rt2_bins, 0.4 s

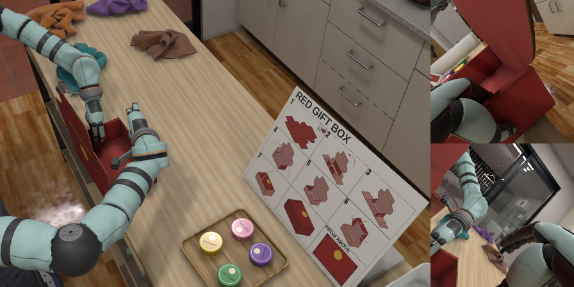R 555 -72 1021, 7 59 -80, 26 77 59, 73, tips 13 -3 104, 18 82 106, 4 82 106. L 482 76 882, -17 -14 -98, -1 99 -14, 3, tips 13 -33 103, 16 -49 105, 3 -48 105. Base. Camera 306 -921 1897, 34 59 -74, 87 -50 0

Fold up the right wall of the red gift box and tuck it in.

0 161 102 149 164 127 29 25 128 128 128 128 128 128 128 128 128 128 128 128 128 128 128 255 128 128 128 128 128 128 128 128 128 128 128 128
